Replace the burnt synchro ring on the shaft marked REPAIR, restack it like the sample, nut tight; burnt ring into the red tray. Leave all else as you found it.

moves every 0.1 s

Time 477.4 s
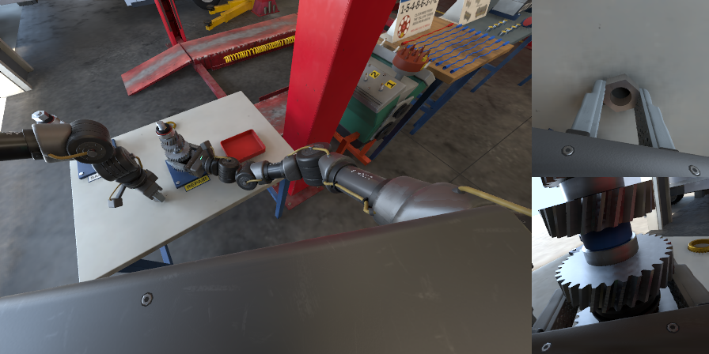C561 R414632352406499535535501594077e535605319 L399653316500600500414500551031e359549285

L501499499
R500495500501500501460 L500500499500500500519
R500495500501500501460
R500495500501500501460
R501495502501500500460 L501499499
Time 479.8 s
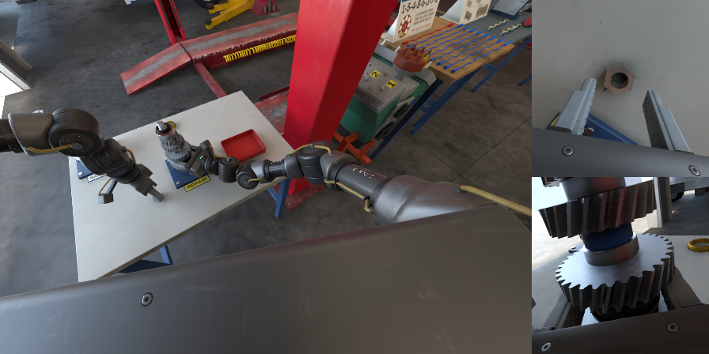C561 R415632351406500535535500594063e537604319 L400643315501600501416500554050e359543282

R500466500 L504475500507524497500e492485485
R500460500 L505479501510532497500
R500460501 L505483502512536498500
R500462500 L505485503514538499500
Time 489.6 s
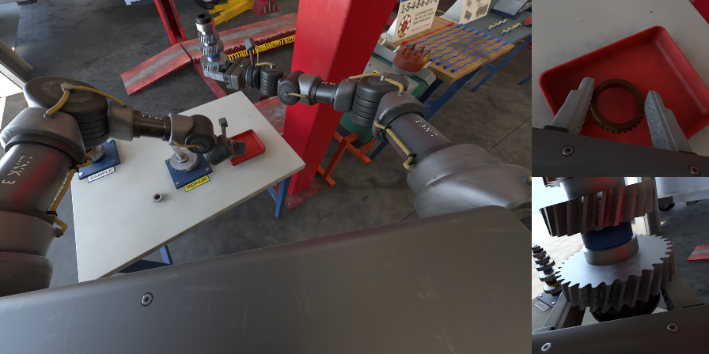C561 R452584404406499535535500594063e565569339 L470646372513570570598500481053e408558316

L500509497501500500500
L501506498501500500513
hold
hold
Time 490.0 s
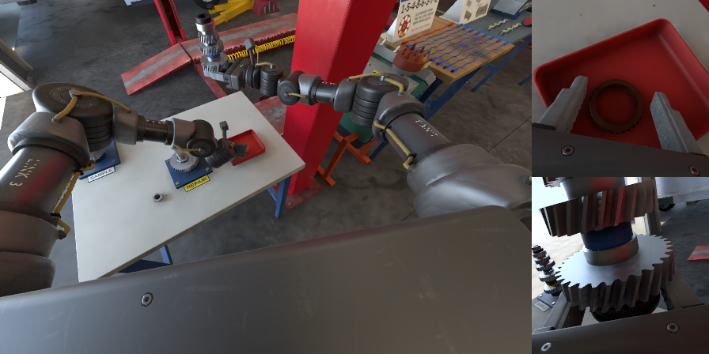C561 R452584404406499535535500594063e565569339 L470649372513569571598500481066e408561316

hold
L500498497
hold
hold
hold
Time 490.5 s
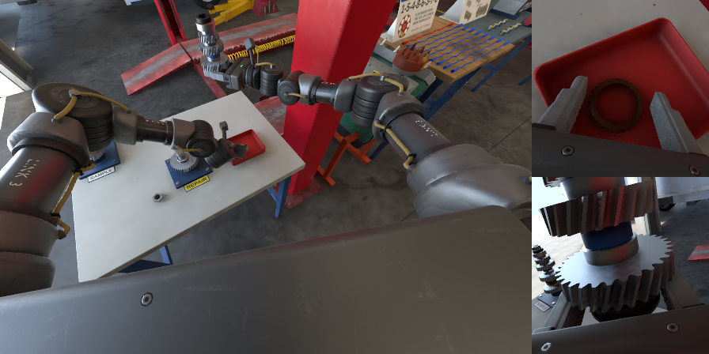C561 R452584404406499535535500594063e565569339 L470649372513569571598500481066e408561316

L501488498e501489502
L501476498
L500461498
L497451498
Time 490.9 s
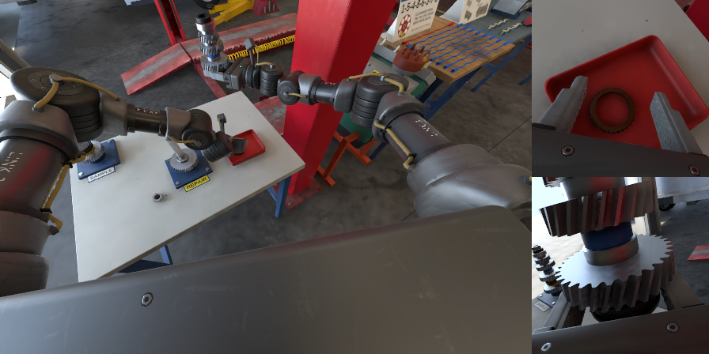C561 R452584404406499535535500594063e565569339 L470638372514569571598500481066e407554316

L490445501501498500500
L484445504
L477447507501497501500e486459492
L472449508501496501500
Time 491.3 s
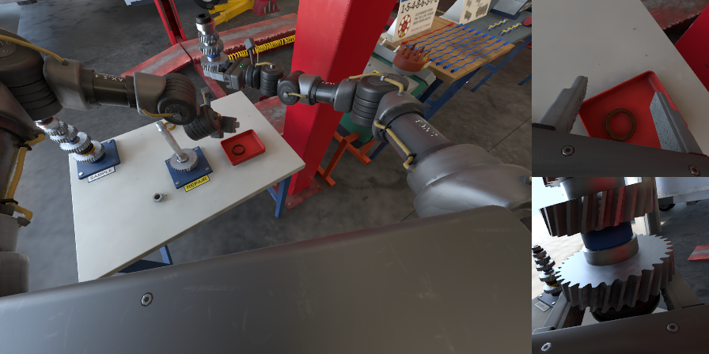C561 R452584404406499535535500594063e565569339 L462617375511569572599501485066e401539314

L467453509502495501500
L464457510502495500500
L458464512503495500500
L453472514503494500500
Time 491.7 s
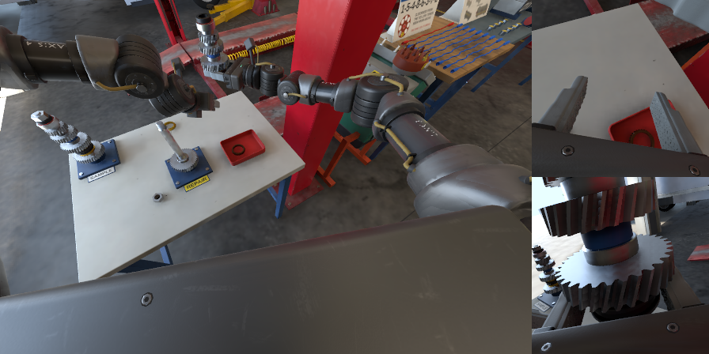C561 R452583404406499535535500594063e565569339 L446601381505566575600501492066e391528307

L449482516503494500500
L447489517504494501500e473500483
L446498517504493501500e476505485
L446505516504493500500
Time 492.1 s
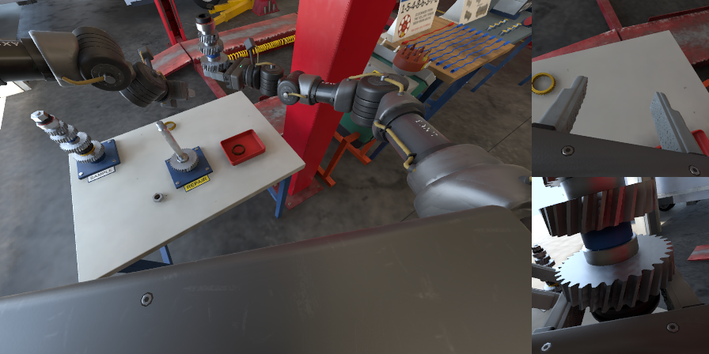C561 R452583404406499535535500594063e565569339 L424598389498563578600502501066e380528301

L448513515504494500500
L451519514505494500500
L455527513504495500500
L459534511504495500500e491527497
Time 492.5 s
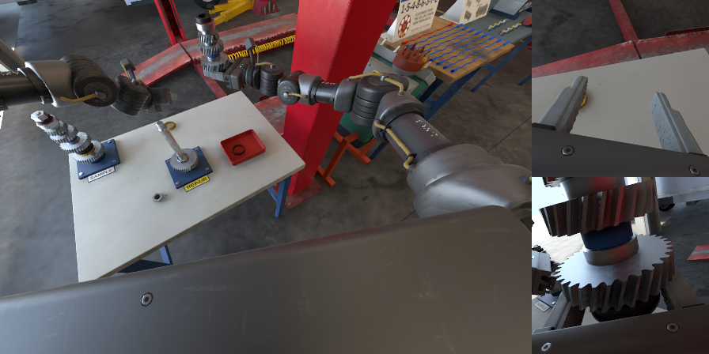C561 R452583404406499535535500594063e565569339 L404608396492559580600501509066e372537296

L466539510504496500500
L470543508503496500514
L473544507503497500500
L476542506503497500500
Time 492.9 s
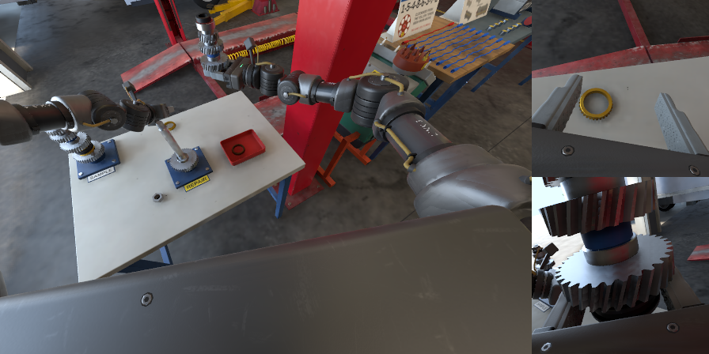C561 R452583404406499535535500594063e565569339 L391626401488556582599500514080e371550297

L481534504
L489522502502499500500
L496509500
L500502498
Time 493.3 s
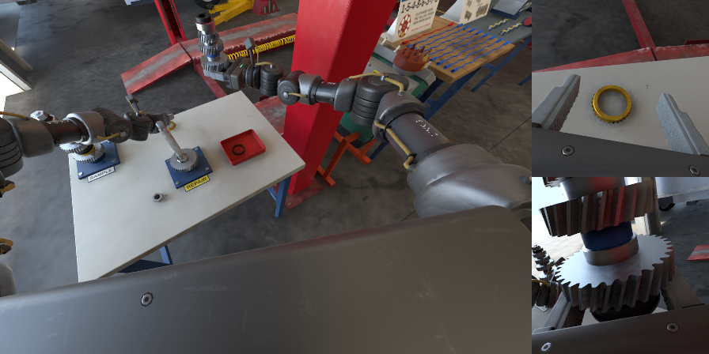C561 R452583404406499535535500594063e565569339 L386635402486555583599500516080e373559297

hold
hold
hold
L500505502500500500495
L498513506
